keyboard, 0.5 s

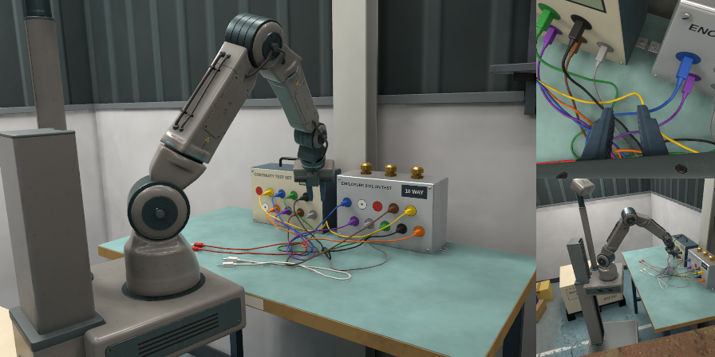R 132 298 1322, 11 87 49, 97 0 -22, 24. Base. Camera 450, -1 18 98, 100 4 0

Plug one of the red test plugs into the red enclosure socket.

> a131 r4 s7 q33
